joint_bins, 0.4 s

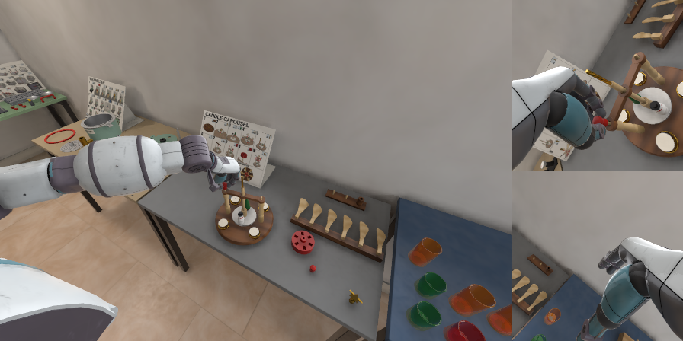R joints 1 114 15 120 91 -55 42, 560 -410 1331, 0 0 -100, 100 0 0, 119, tips 21 -14 152, 30 130 154, 6 130 155. L joints 57 67 -66 120 41 -60 23, 600 317 983, 11 30 -95, -87 49 5, 8, tips 22 -45 152, 34 -75 154, 8 -73 153. Torso joints 569. Base. Head 18 42. Camera 106 26 1556, 71 23 -67, 31 -95 0

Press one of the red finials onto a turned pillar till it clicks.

128 128 128 128 128 128 128 255 128 128 128 128 128 128 128 128 128 124 127 127 126 122 131 130 0 127 136 132 129 125 130 128 124 130 128 128 128 128 128 128
